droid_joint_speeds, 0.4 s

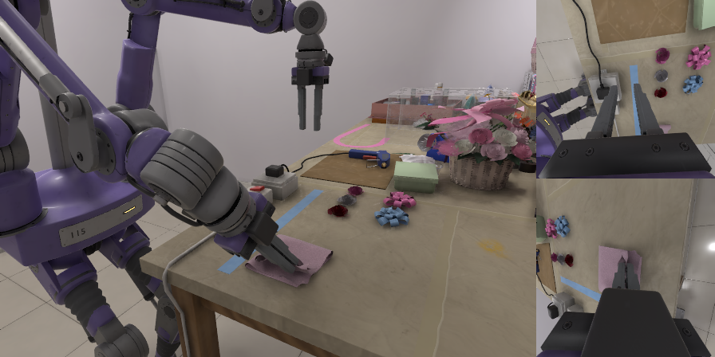R joints 1 32 117 38 68 -3, 566 -54 770, 25 57 -79, -8 -80 -60, 2. L joints 15 11 92 3 80 -107, 444 305 913, 0 0 -100, 100 -3 0, 28. Torso joints 203. Camera 767 -434 1068, -49 80 -34, 86 51 -4

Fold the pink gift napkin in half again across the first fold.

[0.00, 0.00, 0.00, 0.00, 0.00, 0.00, 0.60, 0.00, 0.00, 0.00, 0.00, 0.00, 0.00, 0.65, 0.000]
